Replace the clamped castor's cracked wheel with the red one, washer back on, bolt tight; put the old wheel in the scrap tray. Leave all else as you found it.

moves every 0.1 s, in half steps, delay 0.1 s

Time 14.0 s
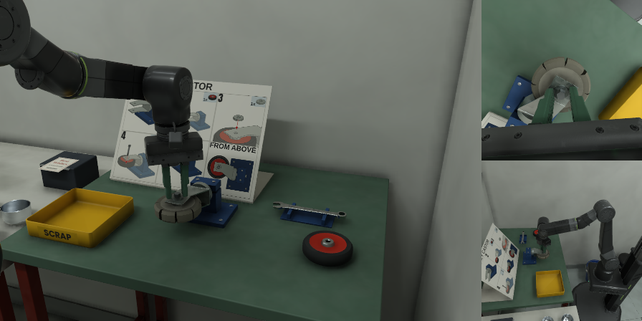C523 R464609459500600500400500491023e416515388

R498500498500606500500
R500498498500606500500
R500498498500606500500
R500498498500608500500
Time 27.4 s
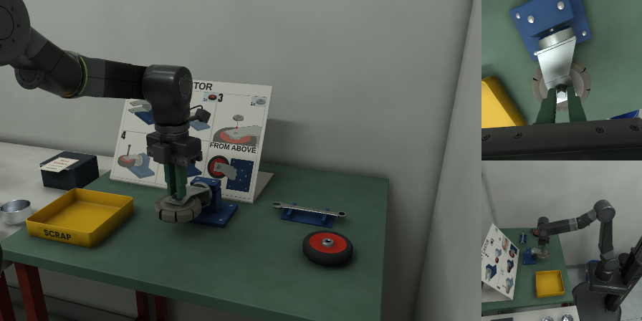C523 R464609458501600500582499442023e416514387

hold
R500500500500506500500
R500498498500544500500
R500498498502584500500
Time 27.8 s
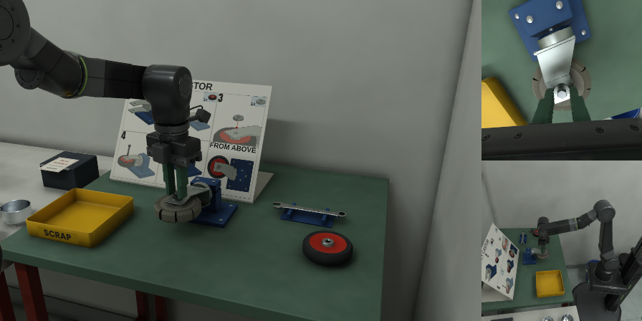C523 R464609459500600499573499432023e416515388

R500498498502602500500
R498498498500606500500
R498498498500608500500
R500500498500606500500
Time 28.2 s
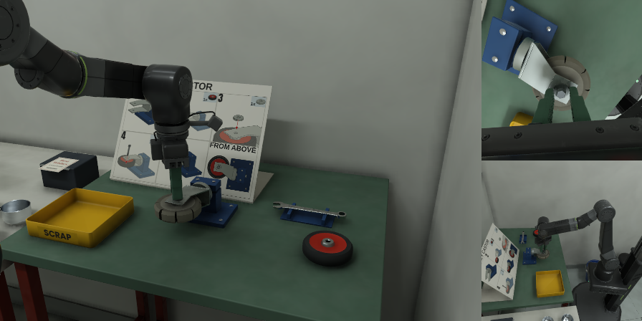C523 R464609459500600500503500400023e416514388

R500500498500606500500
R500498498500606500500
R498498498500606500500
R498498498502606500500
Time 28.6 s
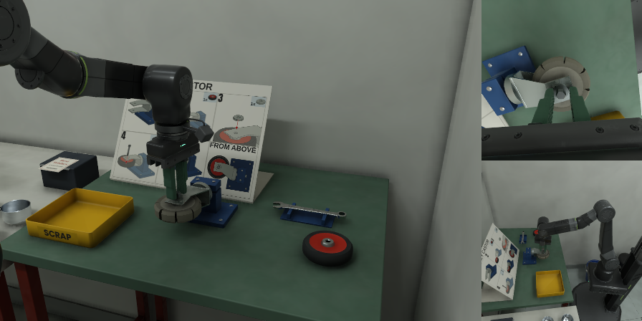C523 R464609459500600500430500429023e416515388

R500498498500606500500
R500498498500606500500
R500500498500606500500
R498498498500606500500
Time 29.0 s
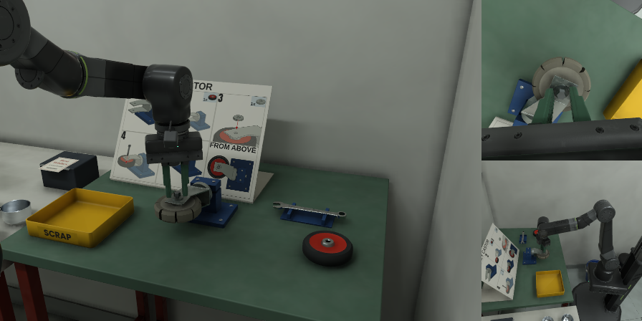C523 R464609459500600500400500501023e416515388

R500498498500606500500
R500500498500606500500
R500500498502608500500
R498498498502608500500
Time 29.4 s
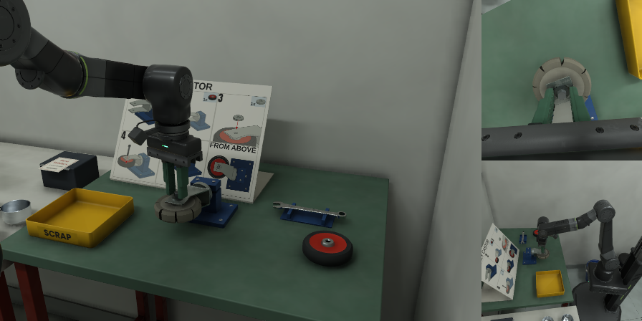C523 R464609459500600500432500573023e416515388

R498498498500606500500
R500498498500606500500
R500498498500606500500
R500498498500606500500
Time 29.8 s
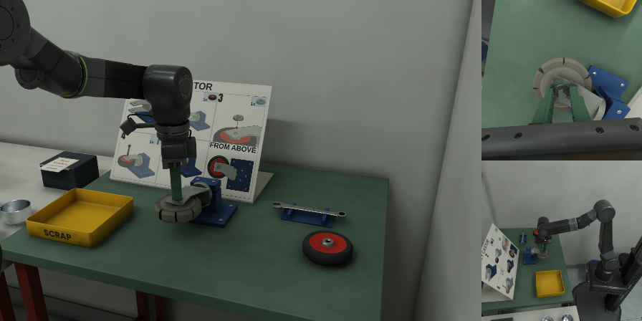C523 R464609459500600500506500600023e416515388

R498500498500606500500
R498500498502606500500
R500498498502606500500
R500498498500598500500
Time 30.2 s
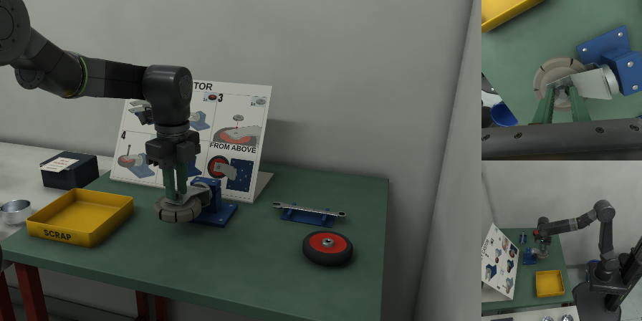C523 R464609459500600500576500565023e416514387

R500498498500562500500
hold
R498498498
R498498498500500500477
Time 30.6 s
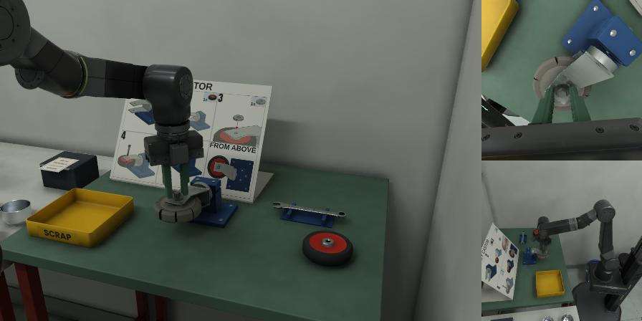C523 R464609459500600500591500542023e416514388

hold
hold
hold
hold
hold
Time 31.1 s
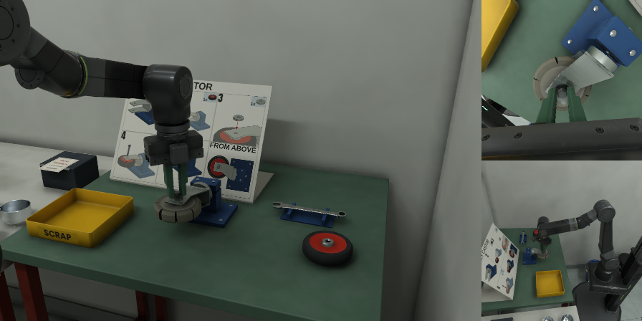C523 R464609459500600500591500542012e416515388

R498500498500492500500
R498500498500454500500
R498500498500416500500
R498498498500398500500
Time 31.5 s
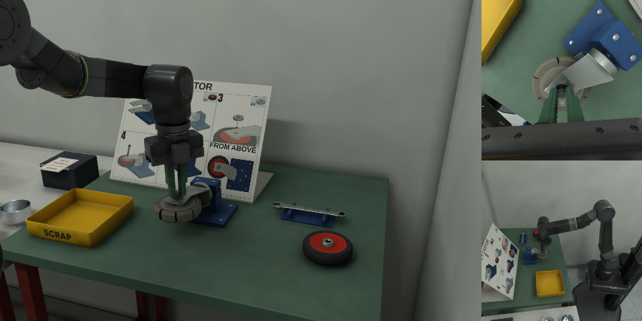C523 R464609459500600500579500562012e416515388

R498498498500392500500
R496500496500392500500
R496500496500392500500
R496500496500392500500
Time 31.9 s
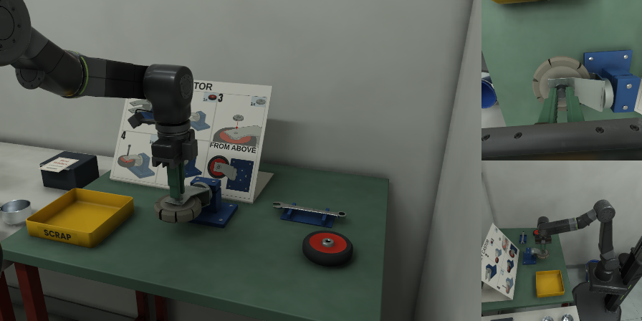C523 R464609459500600500511500599012e416514387

R496500496498392500500
R496500496498394500500
R496500496498394500500
R496498496498392500500
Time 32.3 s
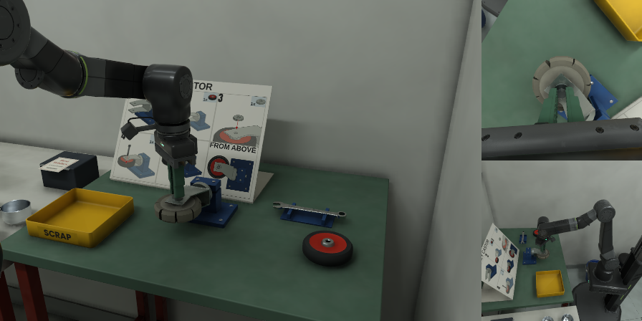C523 R464609459501600500436500577012e416514387

R498498496498392500500
R498498496498392500500
R498498496498392500500
R498498496498392500500
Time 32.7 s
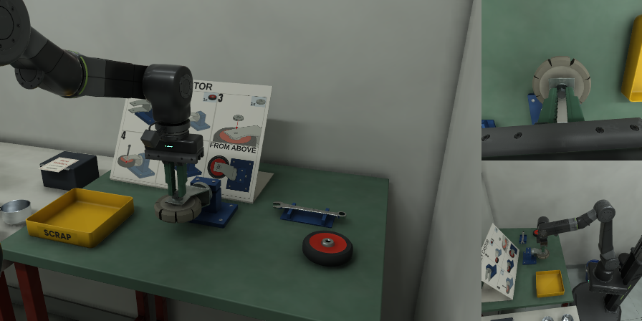C523 R464609459500600500400500507012e416514387

R498500496498392500500
R498500496498392500500
R498500496500394500500
R498498496500394500500
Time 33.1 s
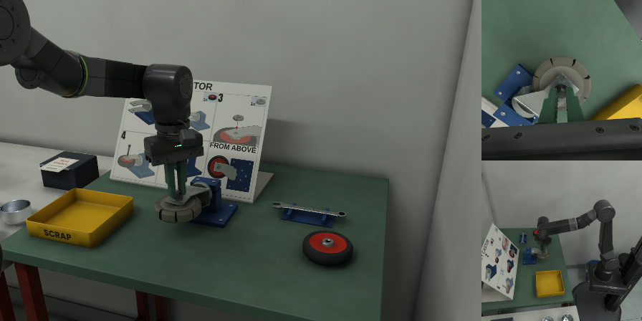C523 R464608459500600500426500432012e416514387

R498498496498392500500
R498498496498392500500
R498498496500392500500
R498498496500392500500
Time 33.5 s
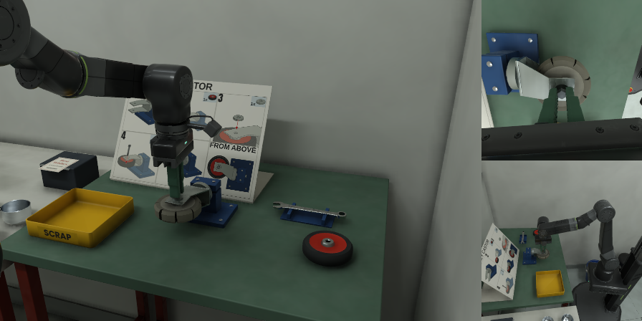C523 R464608459500600500497500400012e416514387

R498498496500392500500
R498498496500392500500
R498500496500400500500
R498500496500438500500
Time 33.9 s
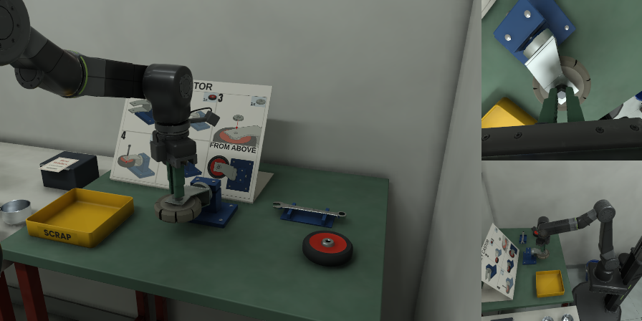C523 R464608459500600500570500429012e416514387

R498500498500478500500
hold
hold
R498500498500500500511
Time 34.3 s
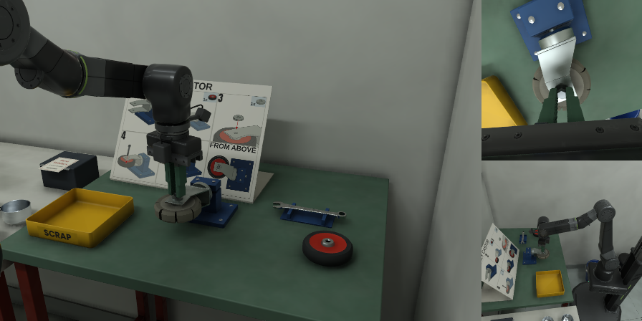C523 R464608459500600500582500442012e416514387

hold
hold
hold
hold
hold
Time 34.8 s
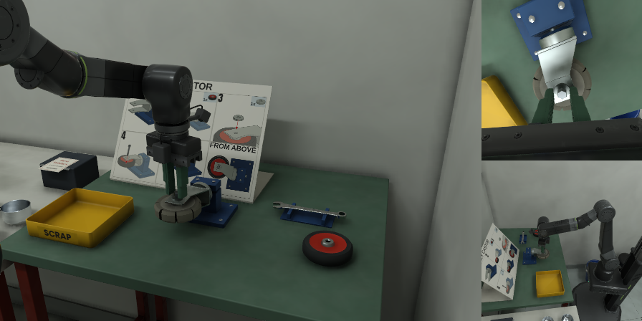C523 R464609459500600500582500442023e416514387

R500498498500524500500
R500498498500566500500
R500498498500596500500
R500498498500604500500
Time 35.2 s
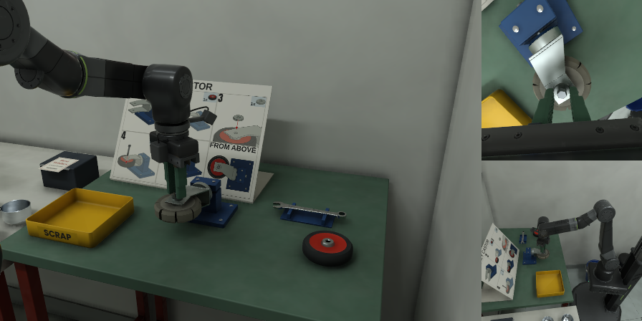C523 R464609459500600500551500414023e416514388

R500498498500606500500
R498498498500606500500
R498498498500606500500
R500498498500606500500
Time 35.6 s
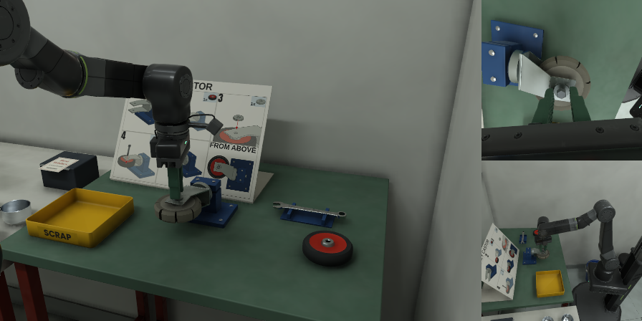C523 R464608459500600500473500404023e416514388

R500500498500606500500
R500500498500606500500
R498498498500606500500
R498498498500608500500
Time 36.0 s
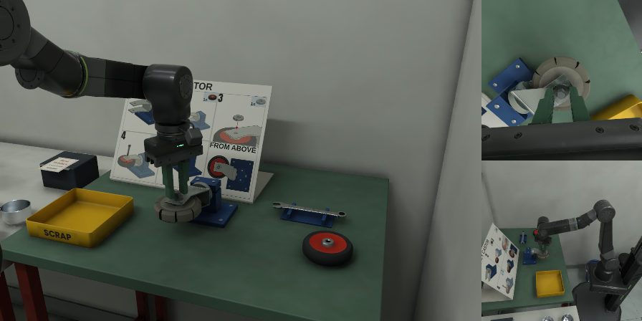C523 R464608459500600500412500453023e416515388

R500498498500608500500
R500498498500606500500
R500498498500606500500
R498500498500606500500
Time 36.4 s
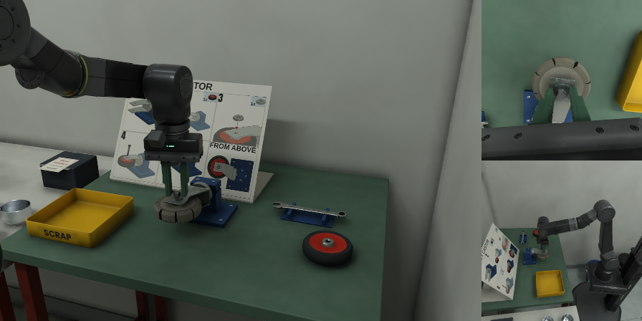C523 R464608459500600500405500531023e416515388

R500500498500606500500
R500498498500606500500
R500498498502606500500
R498498498502606500500
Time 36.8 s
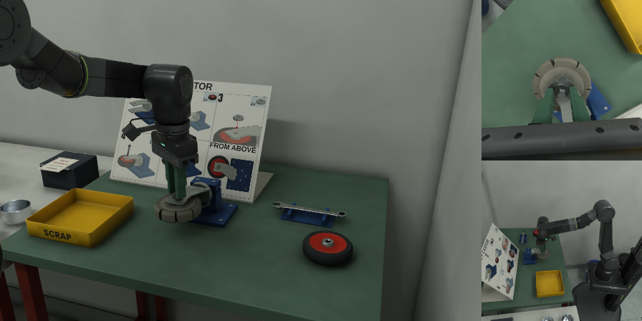C523 R464608459500600500457500590023e416515388

R498498496500606500500
R500498498500606500500
R500498498500606500500
R500500498500606500500
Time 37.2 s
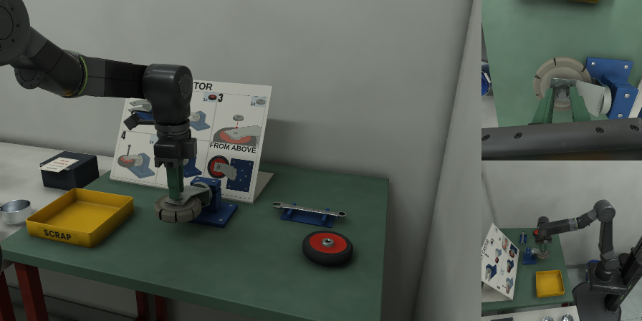C523 R464608459500600500535500594023e416514388

R498500498500606500500
R498498498500606500500
R500498498500582500500
R500498498502540498500
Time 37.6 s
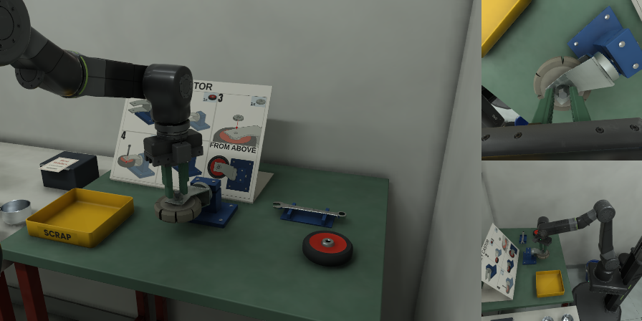C523 R464608459500600500589500546023e416515388

hold
R498498498500500500500
R500498498500500500477
R500500498500500500500
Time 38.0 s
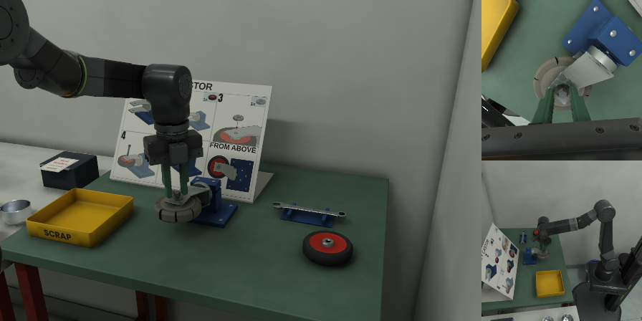C523 R464608459500600500591500542023e416514387

hold
hold
hold
hold
R498498498500476500500
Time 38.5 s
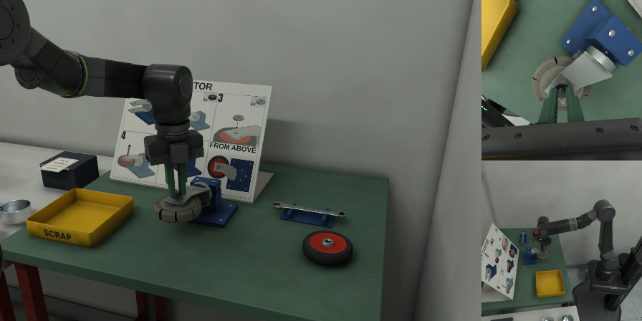C523 R464608459501600500591500542012e416514387

R498498498500434500500
R498498498500404500500
R496498498500396500500
R496498498498394500500
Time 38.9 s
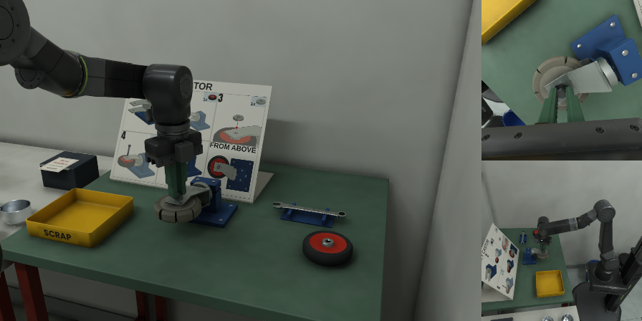C523 R464608459501600500558499581012e416514387

R496498496498394500500
R496498496500394500500
R496498496498394502500
R496498496498394500500
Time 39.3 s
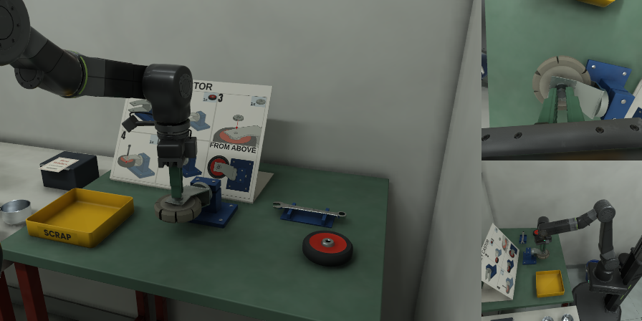C523 R464608459501600500483500599012e416514387

R496498496498394500500
R496498496498394500500
R496498496498394500500
R496498496498394500500
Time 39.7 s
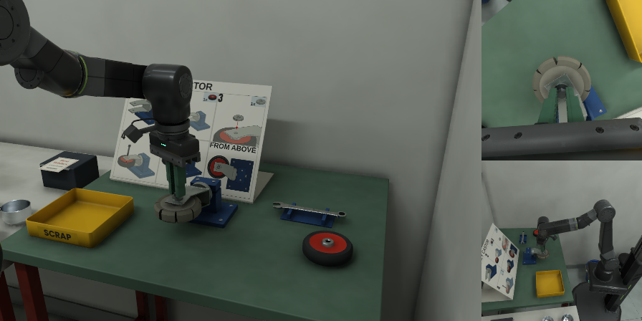C523 R464608459501600501418500557012e416514387

R498498496498394500500
R498498496498394500500
R498498496498394500500
R498498496498394500500
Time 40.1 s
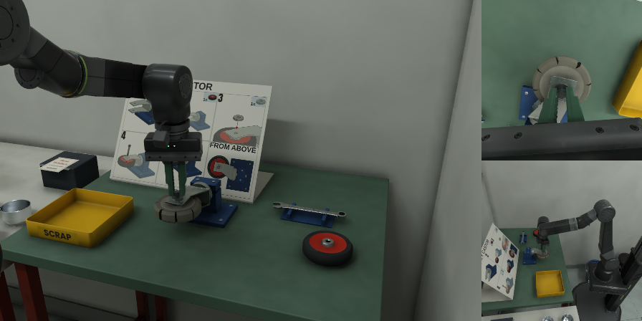C523 R464608459500600501402501482012e416514387

R498498496498396500500
R498498496498396500500
R498498496498394500500
R498498496500394500500
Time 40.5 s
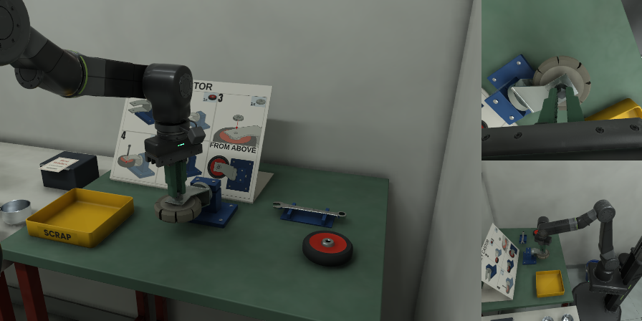C523 R464608459500600500443500418012e416514387

R498498496500394500500
R498498496498394500500
R498498496500394500500
R498498496500418500500
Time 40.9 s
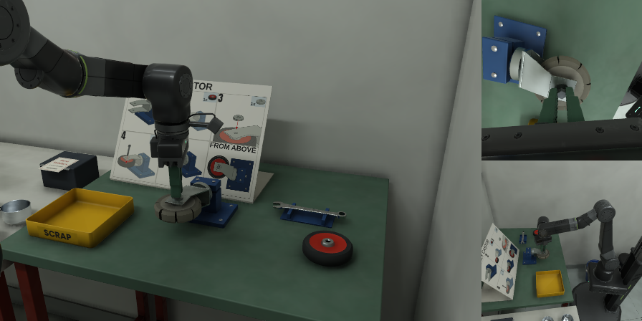C523 R464608459500600500519500402012e416514387

R500498498500460500500
hold
R500500498500498500500
hold
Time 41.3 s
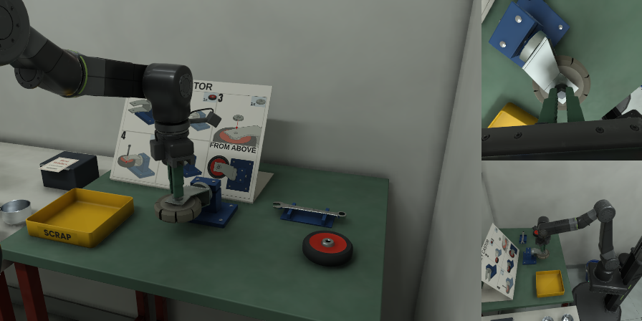C523 R464608459500600500545500411012e416514387

hold
R498496498
R498494498
hold
hold
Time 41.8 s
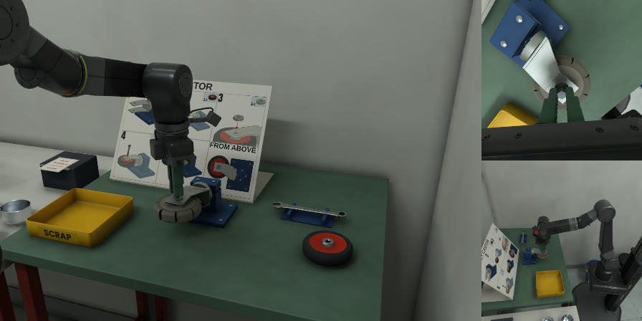C523 R464608459500600500545500411012e416514387

hold
R500474498
R500450498
R500440498
R500446498500504500500
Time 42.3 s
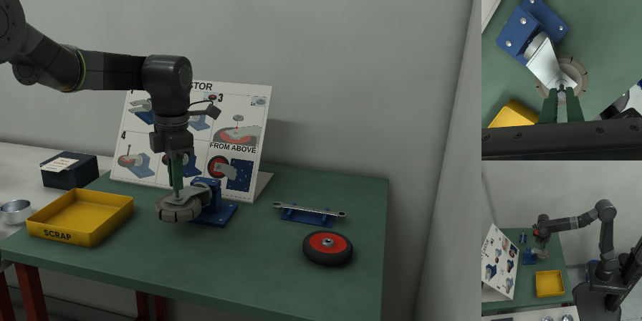C523 R464601459500600500545500411012e415513385

R508458499500520500500
R518470501500540500500
R530484503500564500500
R539494505500582500500
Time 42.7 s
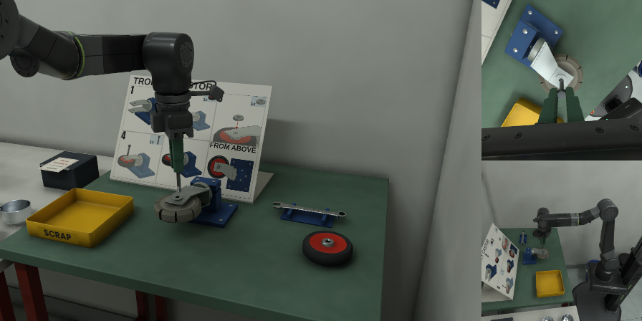C523 R467593459500600500524500403012e416514385

R541498505500590500500
R541498505500592500500
R541498505500592500500
R541500505500590500500
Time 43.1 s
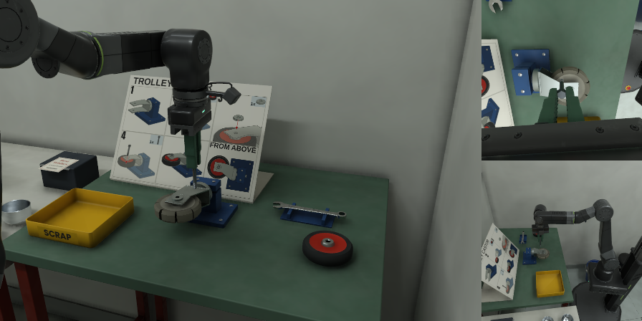C523 R476592460500600500458500409012e421516389

R541498505500590498500
R540498503500592498500
R543498504500598500500
R547502506502602500500
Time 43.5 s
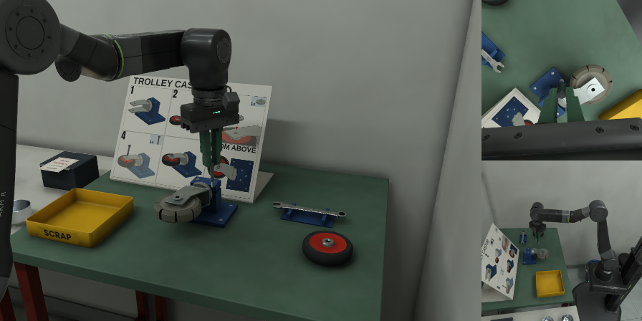C523 R485592462500600500409500458012e426519393

R547506506502602500500
R545508504500600500500
R539514505500588500500
R532520503500576500500
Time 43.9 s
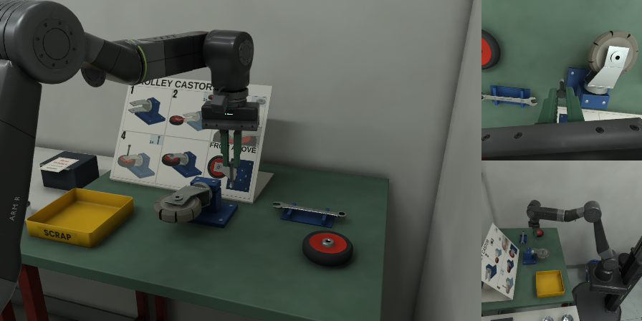C523 R495594463500600500405500532012e432523397

R524524502500560498500
R520528500500548498500
R514536501502534500500
R508544499502520500500
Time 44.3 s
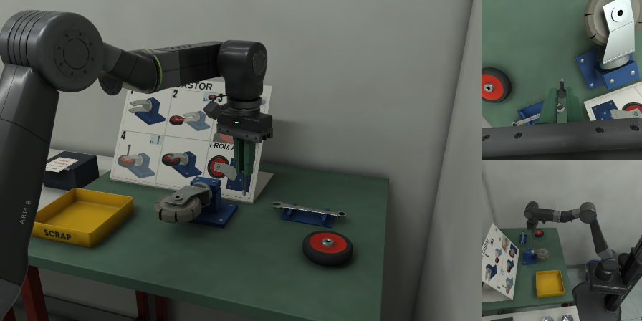C523 R501600464500600500427501568012e436526400

R502558500500508500500
R500568498500502500500
R498560498
R498542498
